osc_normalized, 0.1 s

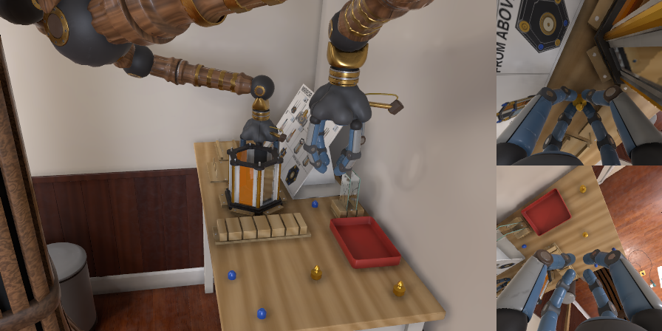R 535 -350 298, 0 0 -100, -98 20 1, 29, tips 0 -24 179, 24 0 179, 0 24 179, -24 0 179. L 728 135 41, 0 0 -100, -67 -74 0, 20, tips 0 20 178, 19 -1 178, -1 -20 178, -21 1 179. Camera -123 -893 694, 55 71 -44, 80 -60 3

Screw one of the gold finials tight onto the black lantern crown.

[0.000, 0.000, 0.000, 0.000, 0.000, 0.000, 0.71, 0.000, 0.000, 0.000, 0.000, 0.000, 0.000, 0.000, 0.000, 0.000, 0.000, 0.000, 0.000, -0.001, 0.002, 0.140, 0.000, 0.000, 0.000, 0.95, 0.000, 0.000, 0.000, 0.000, 0.000, 0.000, 0.000, 0.000, 0.000, 0.000, 0.000, 0.000]
